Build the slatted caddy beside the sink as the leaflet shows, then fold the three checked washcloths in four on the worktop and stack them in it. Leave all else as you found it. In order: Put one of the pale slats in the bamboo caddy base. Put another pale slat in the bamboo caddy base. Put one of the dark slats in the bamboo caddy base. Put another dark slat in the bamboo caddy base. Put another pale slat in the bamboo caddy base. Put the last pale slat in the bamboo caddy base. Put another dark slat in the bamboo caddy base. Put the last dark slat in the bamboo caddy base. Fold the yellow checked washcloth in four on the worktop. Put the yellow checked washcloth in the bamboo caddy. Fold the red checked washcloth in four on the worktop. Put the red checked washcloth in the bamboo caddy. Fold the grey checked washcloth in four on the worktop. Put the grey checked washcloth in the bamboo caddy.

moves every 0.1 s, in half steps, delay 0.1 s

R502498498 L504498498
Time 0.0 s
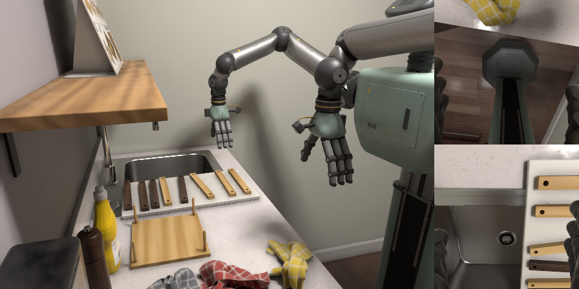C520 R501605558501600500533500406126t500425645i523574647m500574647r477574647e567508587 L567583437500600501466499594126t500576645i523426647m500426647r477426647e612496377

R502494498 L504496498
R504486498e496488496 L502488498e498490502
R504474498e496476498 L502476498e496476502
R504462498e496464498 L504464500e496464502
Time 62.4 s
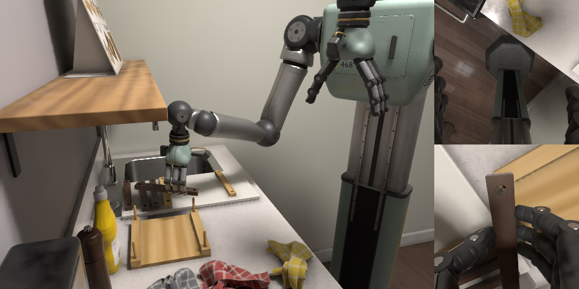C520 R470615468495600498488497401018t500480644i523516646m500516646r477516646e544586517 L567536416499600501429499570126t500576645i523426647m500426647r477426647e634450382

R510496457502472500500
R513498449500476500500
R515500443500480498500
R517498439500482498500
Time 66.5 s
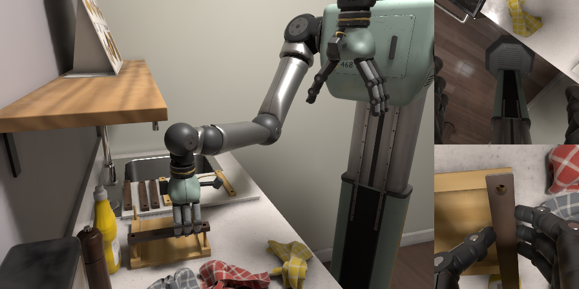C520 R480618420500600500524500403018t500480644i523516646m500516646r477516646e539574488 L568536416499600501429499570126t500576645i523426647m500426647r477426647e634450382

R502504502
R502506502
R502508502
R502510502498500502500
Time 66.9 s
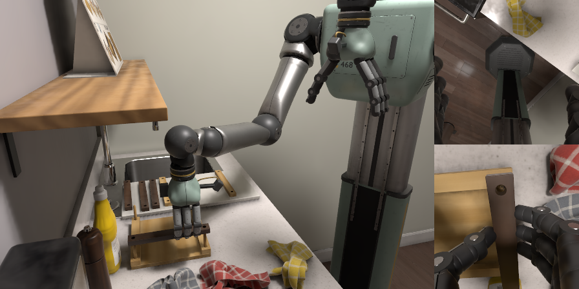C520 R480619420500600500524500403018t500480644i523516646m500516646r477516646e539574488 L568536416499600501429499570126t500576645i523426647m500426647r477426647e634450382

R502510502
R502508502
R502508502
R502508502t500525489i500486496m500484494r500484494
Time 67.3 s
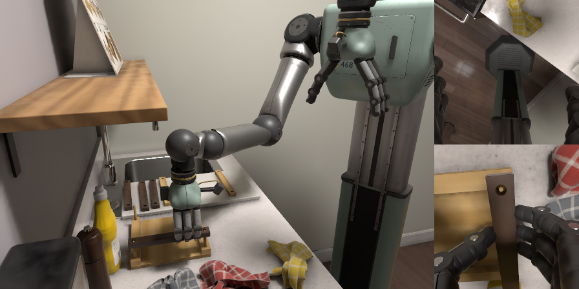C520 R480622420499600499524500403018t500480644i523516646m500516646r477516646e540574489 L568536416499600501429499570126t500576645i523426647m500426647r477426647e634450382

R502506502
R502504502
R502502502
hold
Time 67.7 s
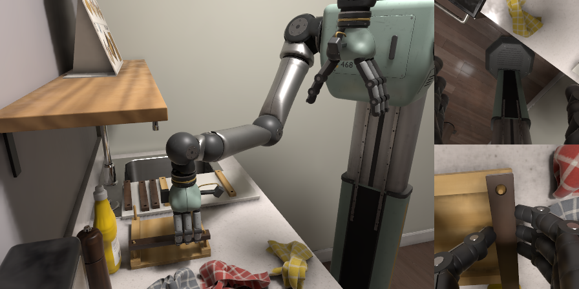C520 R481623420499600499524500403018t500480644i523516647m500516646r477516646e540575489 L568536416499600501429499570126t500576645i523426647m500426647r477426647e634450382

hold
R502500502
R502502502
R502506502
R502510502
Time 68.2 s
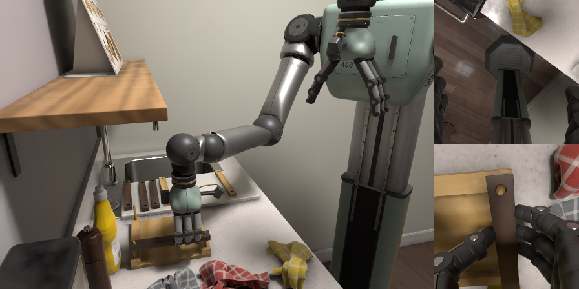C520 R481624420499600499524500403018t500480644i523516647m500516646r477516646e540575489 L568536416499600501429499570126t500576645i523426647m500426647r477426647e634450382

R502512502
R502512502
R502514502
R502514502
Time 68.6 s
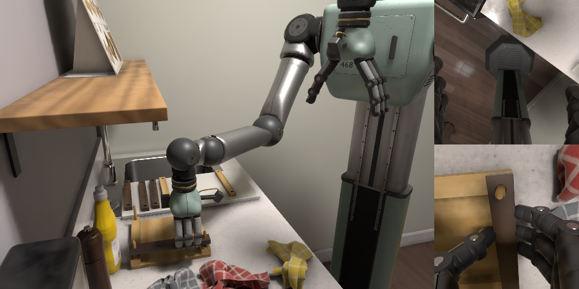C520 R481627420499600499524500403018t500480644i523516647m500516646r477516646e540575489 L568536416499600501429499570126t500576645i523426647m500426647r477426647e634450382

R502512502
R502510502
R502508502
hold
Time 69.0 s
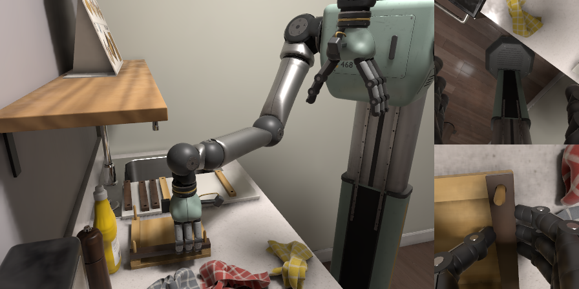C520 R481630420499600499524500403018t500480644i523516647m500516646r477516646e541575489 L568536416499600501429499570126t500576645i523426647m500426647r477426647e634450382

R502500502
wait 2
Rt500513495i500493497m500492497r500492497
Rt500501500i500499500m500499500r500499500
Rt500499500i500501500m500501500r500501500
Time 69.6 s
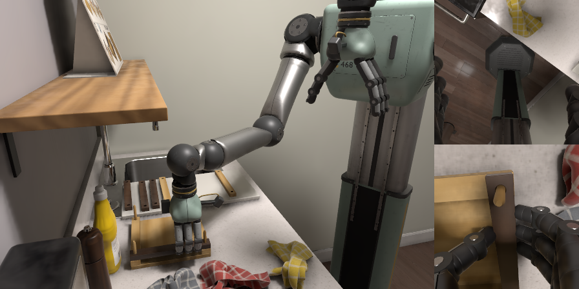C520 R481630420499600499524500403019t500479644i523516647m500516646r477516647e541575489 L568536416499600501429499570126t500576645i523426647m500426647r477426647e634450382

hold
Rt500500499i500501500m500501500r500501500
Ri500501500m500501500r500501500
Rt500496500i500505500m500506500r500506500
Rt500493500i500508500m500507500r500507500
hold
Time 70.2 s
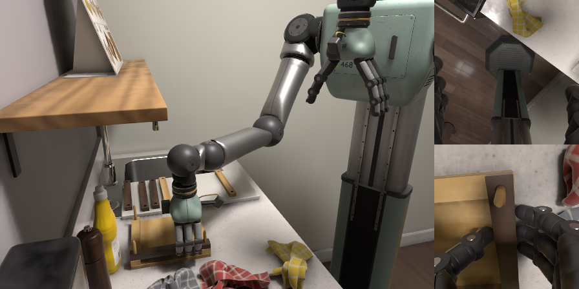C520 R481631420499600499524500403027t500476644i523520647m500520647r477520647e541575489 L568536416499600501429499570126t500576645i523426647m500426647r477426647e634450382

Rt500497501i500504500
Rt500500501
Rt500502501
Rt500502500
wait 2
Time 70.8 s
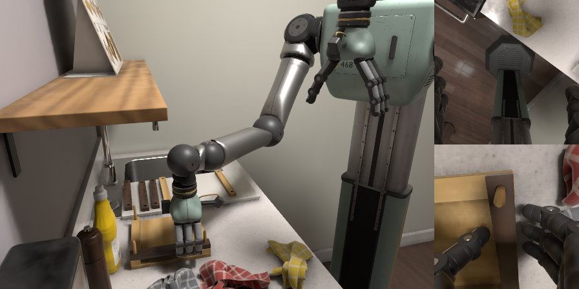C520 R481630420499600499524500403034t500473645i523525647m500525647r477525647e541575489 L568536416499600501429499570126t500576645i523426647m500426647r477426647e634450382

R502494502t500501500i500499500m500499500r500499500
R502488502t500505499i500497499m500497499r500497499
R502480502t500502500i500498500m500498500r500498500
R500474502t500503499i500498499
R497470508500504498500t500500501i500499500
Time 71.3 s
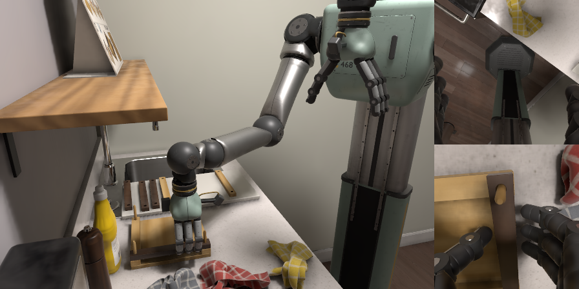C520 R481628420499600499524500403029t500476645i523523647m500523646r477523646e541575489 L568536416499600501429499570126t500576645i523426647m500426647r477426647e634450382

R493468513500506498500
R486472523500510500500t500499500
R479476532500516500500
R474480544500520498500
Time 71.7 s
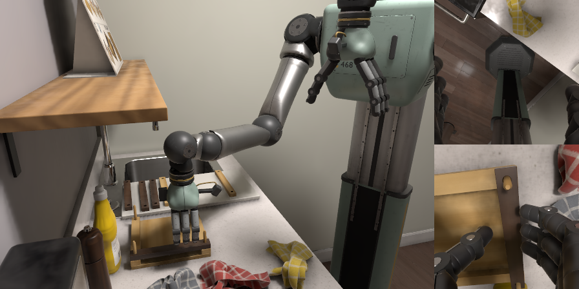C520 R479622423499600499520499402029t500475645i523523646m500523647r477523647e539575490 L568536416499600501429499570126t500576645i523426647m500426647r477426647e634450382

R469484551500524498500
R467488553502526500500
R467490553502528500500
R471492552500530500500
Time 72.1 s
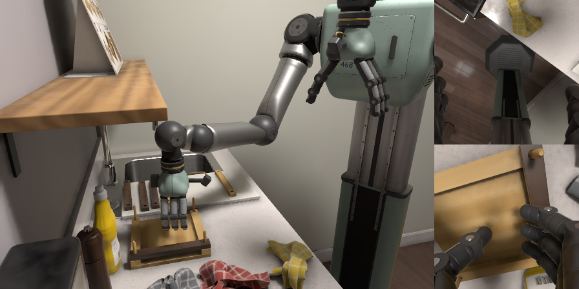C520 R471619434500600500500500400030t500475645i523523646m500523647r477523647e536576495 L568536416499600501429499570126t500576645i523426647m500426647r477426647e634450382

R473496552500532500500
R475498552500532500500
R475500552500534500500
R475500550500536500500
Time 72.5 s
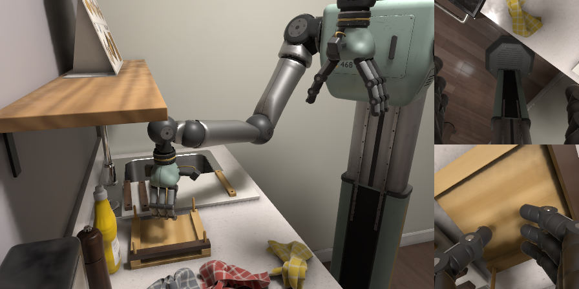C520 R465618445500600500476500403030t500475645i523523646m500523647r477523647e534577501 L568536416499600501429499570126t500576645i523426647m500426647r477426647e634450382

R475500550502536500500e478496522
R475500552502534500500
R477500552500534500500
R477500550500534500500
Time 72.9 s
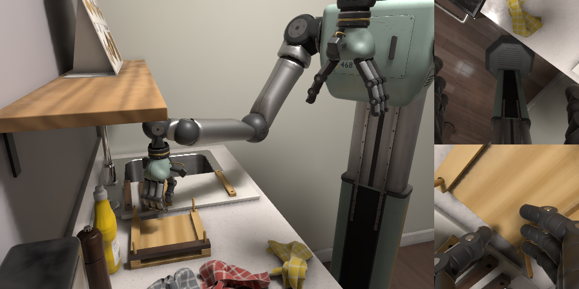C520 R459619455500600500454500411030t500475645i523523646m500523647r477523647e531577505 L567537416499600501429499570126t500576645i523426647m500426647r477426647e634450382

R477500550500534500500
R477502550500534500500
R473502550502534500500
R468504547502532500500
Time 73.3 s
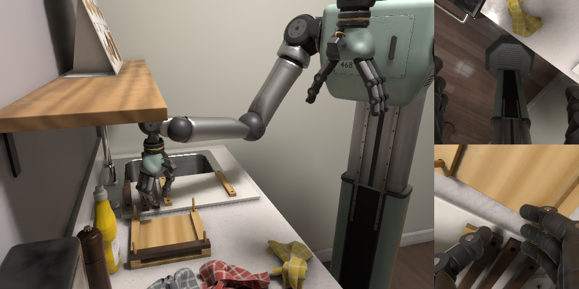C520 R454619466500600499433500426030t500475645i523523646m500523647r477523647e530577509 L567536416499600501429499570126t500576645i523426647m500426647r477426647e634450382

R464506541500530500500
R459508536500528500500
R453510534500526500500
R451510532500524502500
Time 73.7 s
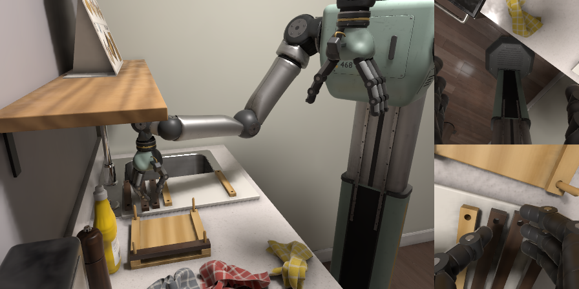C520 R445621475501600500417501444030t500475645i523523646m500523647r477523647e525574510 L567536416499600501429499570126t500576645i523426647m500426647r477426647e634450382

R449512532502524502500
R449512532502522500500
R449512532500522500500
R456510526500518502500
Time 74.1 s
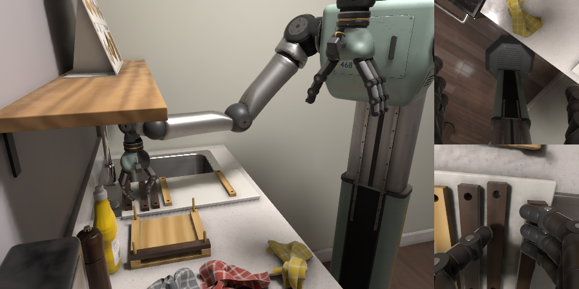C520 R434624482501600500409501459030t500475645i523523646m500523647r477523647e518568507 L567536416499600500429499570126t500576645i523426647m500426647r477426647e634450382

R462508523500514502500
R475506516500508502500
R485502509500504502500
R496500504
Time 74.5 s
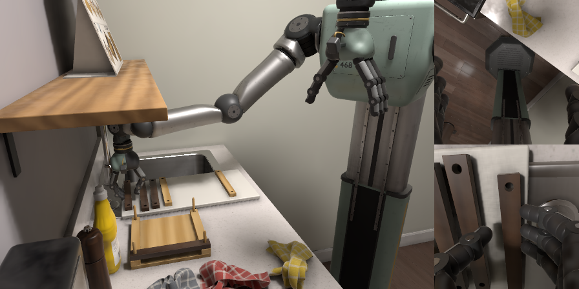C520 R424627487501600500405501470030t500475645i523523646m500523647r477523647e510559505 L567536416499600500429499570126t500576645i523426647m500426647r477426647e634450382

hold
R504496500
hold
hold
hold
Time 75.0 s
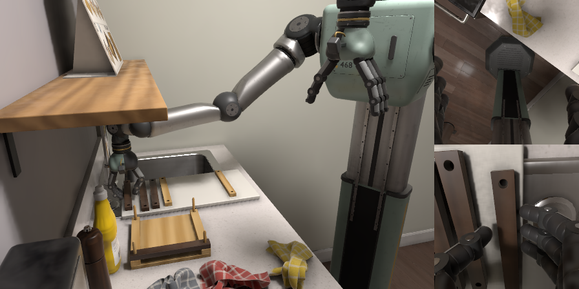C520 R423627487500600500405500470030t500475645i523523646m500523647r477523647e510559505 L567536416499600501429499570126t500576645i523426647m500426647r477426647e634450382

hold
R506496501
hold
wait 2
R504500498
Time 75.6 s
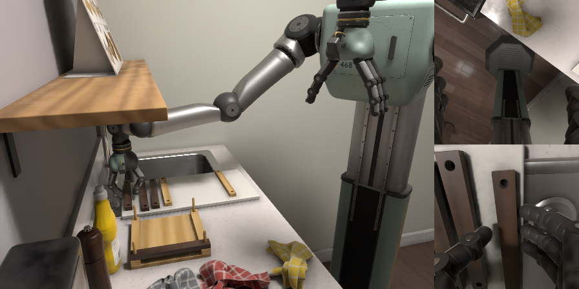C520 R424627487500600500405500470030t500475645i523523646m500523647r477523647e510559505 L567536416499600501429499570126t500576645i523426647m500426647r477426647e634450382

R504502498
R504506500
R504512500500502500500
R504514498
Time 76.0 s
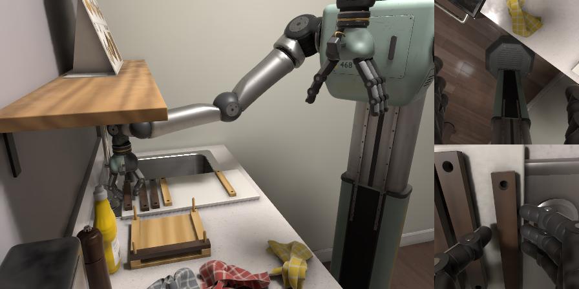C520 R424630487501600500405501470030t500475645i523523646m500523647r477523647e510559505 L567536416499600501429499570126t500576645i523426647m500426647r477426647e634450382

R504512498
R502508500500500502500
R502504500
hold
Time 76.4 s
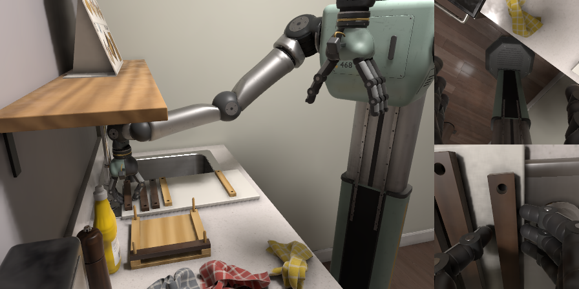C520 R424632487500600500404500471030t500475645i523523646m500523647r477523647e509558505 L567536416499600501429499570126t500576645i523426647m500426647r477426647e634450382

hold
hold
Rt500503500i500497500m500496500r500496500
Rt500504500i500495500m500495500r500495500
Rt500504500m500495500r500495500
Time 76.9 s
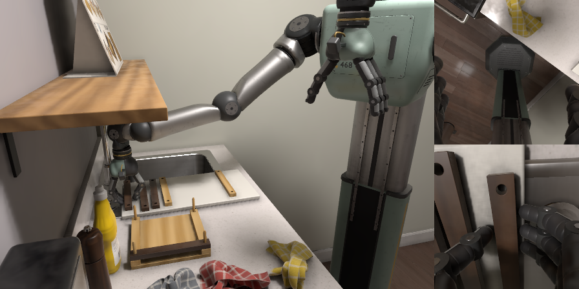C520 R423632487500600500404500471025t500477645i523520646m500520647r477520647e509558504 L567536416499600501429499570126t500576645i523426647m500426647r477426647e634450382

Rt500504500i500495500m500495500r500495500
Rt500502500i500495500m500495500r500494500
Rt500499500i500495500m500499500r500499500
Rt500510497i500496499m500495498r500495498
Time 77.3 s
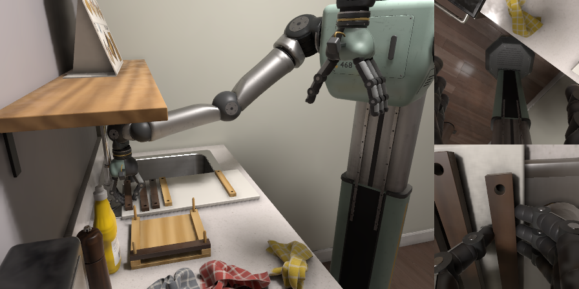C520 R423632487500600500404500471021t500478645i523517647m500517647r477517647e509558504 L567536416499600501429499570126t500576645i523426647m500426647r477426647e634450382

Rt500521491i500492496m500490496r500490496
Rt500530486i500488494m500486494r500486494
Rt500528486i500487494
Rt500527487i500486494m500485494r500485494
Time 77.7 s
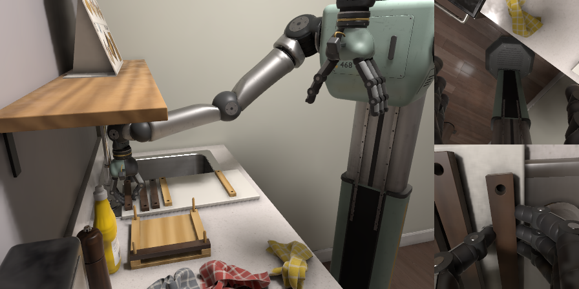C520 R423632487500600500404500471018t500480644i523516646m500516647r477516647e509558504 L567536416499600501429499570126t500576645i523426647m500426647r477426647e634450382

hold
hold
R504492500
R504488500
R506484501
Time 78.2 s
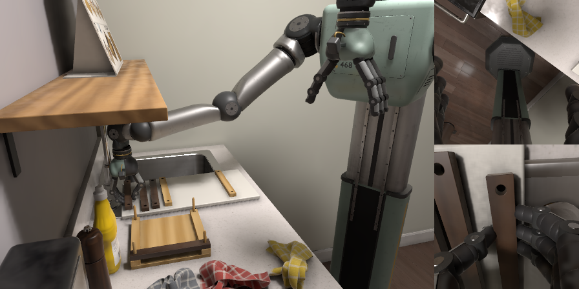C520 R423631487500600500404500471018t500481644i523516646m500516647r477516647e510558505 L567536416499600501429499570126t500576645i523426647m500426647r477426647e634450382

R506480501
R508474501502496500500
R512472501502492500500
R520474500500486500500
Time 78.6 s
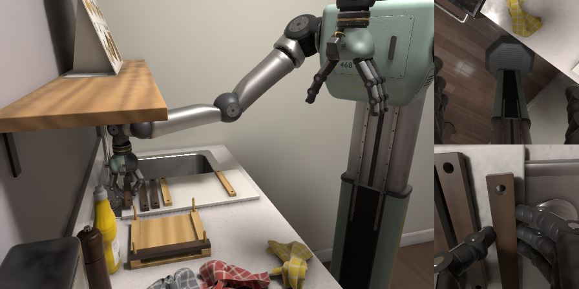C520 R424628487500600500405500469018t500481644i523516646m500516647r477516647e510559505 L567536416499600501429499570126t500576645i523426647m500426647r477426647e634450382

R526476498500480500500
R534480497500474500500
R538480497500468500500
R540482498500466500500
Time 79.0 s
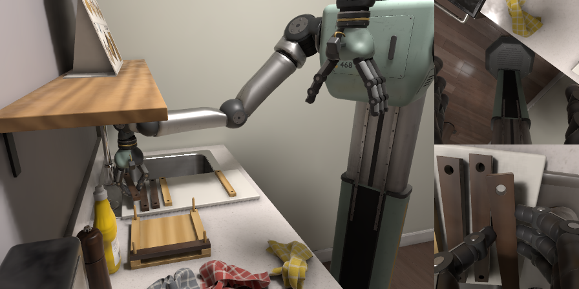C520 R430623486500600500412500453018t500481644i523516646m500516647r477516647e515565508 L567536416500600501429499570126t500576645i523426647m500426647r477426647e634450382

R540482498500466500500
R542482498500466500500
R540482498500464500500
R540484498500464498500
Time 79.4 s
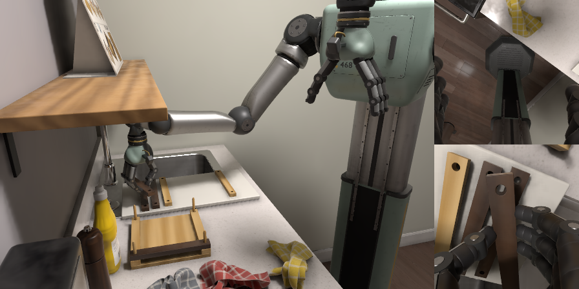C520 R438620486499600500427500432018t500481644i523516646m500516647r477516647e522573513 L567536416499600501429499570126t500576645i523426647m500426647r477426647e634450382

R541484496500466498500
R539486493500466500500
R539488491500466500500
R537490489500466500500
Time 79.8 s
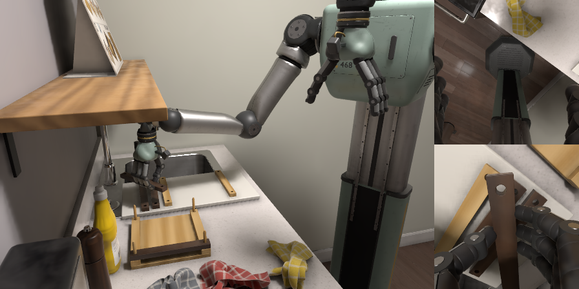C520 R446617484499600500447500415018t500481644i523516646m500516647r477516647e528577516 L567536416500600501429499570126t500576645i523426647m500426647r477426647e634450382

R535494485500466500500e516510503
R534496483500466500500
R534496483500466500500
R534496481500464500500
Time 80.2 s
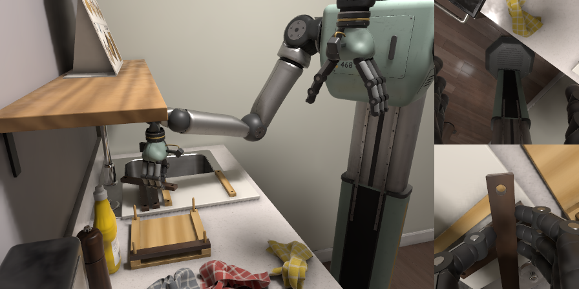C520 R454616481499600500474500404018t500481644i523516646m500516647r477516647e533581517 L567536416500600501429499570126t500576645i523426647m500426647r477426647e634450382

R534496481500464500500
R536498483500466500500
R534498483500466502500
R532496481500466502500
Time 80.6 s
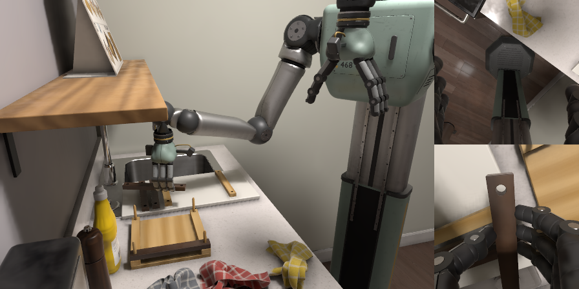C520 R460616477499600500497500400018t500481644i523516646m500516647r477516647e537583516 L567536416499600501429499570126t500576645i523426647m500426647r477426647e634450382

R532498481500468500500
R528498480500474500500
R524500480500480500500
R518500483500486498500
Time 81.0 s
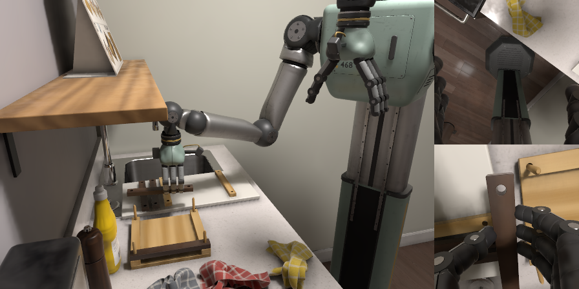C520 R466616473498600500519500402018t500481644i523516646m500516647r477516647e542585515 L567536416499600501429499570126t500576645i523426647m500426647r477426647e634450382

R513500485
R509500489500498498500
R507500493
hold
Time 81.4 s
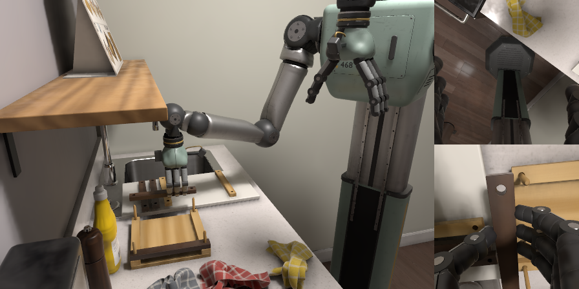C520 R468617470500600500524500403018t500481644i523516646m500516647r477516647e543585513 L567536416499600501429499570126t500576645i523426647m500426647r477426647e634450382

hold
R502498500
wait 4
R500498500
hold
hold
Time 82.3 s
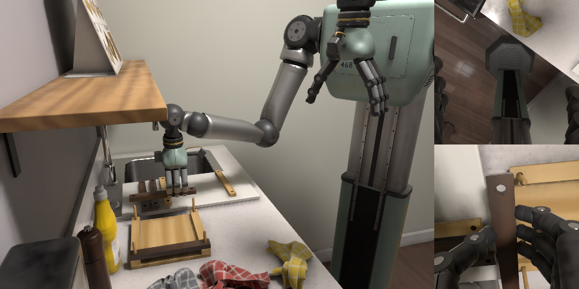C520 R468617469500600500523500403018t500481644i523516646m500516647r477516647e543585513 L567536416499600501429499570126t500576645i523426647m500426647r477426647e634450382

hold
R504498498
R505498494
R507498489500498502500
R507498485
R508498483
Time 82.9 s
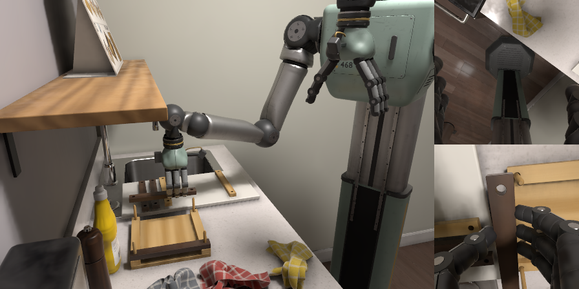C520 R468617468500600500524500403018t500481644i523516646m500516647r477516647e543584513 L567536416499600501429499570126t500576645i523426647m500426647r477426647e634450382

R508498483
R507498487
R505498492t500526489r500484494
R504498496
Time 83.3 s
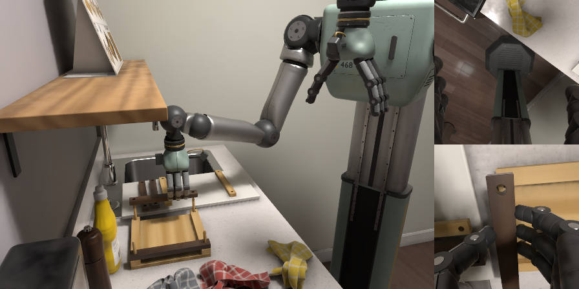C520 R470617464499600500524500403018t500481644i523516646m500516647r477516647e542584512 L567536416499600501429499570126t500576645i523426647m500426647r477426647e634450382

R504498500500498500500
hold
hold
R502500500
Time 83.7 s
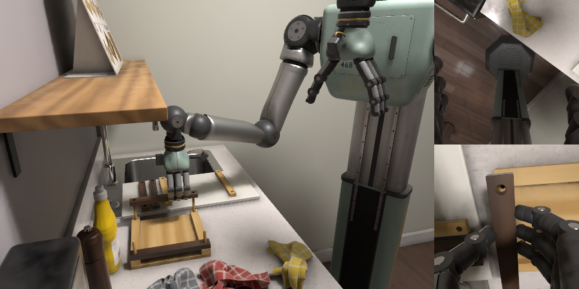C520 R470617464499600500525500403018t500480644i523516646m500516647r477516647e543584511 L567536416499600501429499570126t500576645i523426647m500426647r477426647e634450382

R502502500
R502504500
R502506502
R502508502
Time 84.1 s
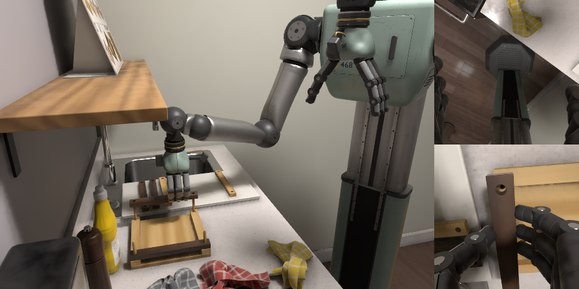C520 R470618463500600500525500403018t500480645i523516646m500516647r477516647e543584511 L567536416499600501429499570126t500576645i523426647m500426647r477426647e634450382

R502508500
R502508500
R502508500
R502510502
